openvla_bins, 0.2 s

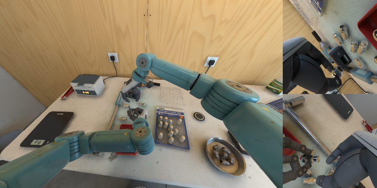R -48 33 510, 17 71 68, -99 12 12, 17, tips 15 24 125, 15 69 125, 6 43 74. L -55 93 517, -70 -23 68, -71 26 -65, 6, tips 16 -32 124, 16 -62 125, 6 -45 63. Base. Head 6 43. Camera 534, 0 -73 -68

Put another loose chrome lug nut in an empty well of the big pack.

121 135 121 125 123 121 46 128 128 128 128 128 128 128 128 128 136 131 126 132 129 137 0 128 128 128 128 128 128 128 128 128 128 128 128 128 128
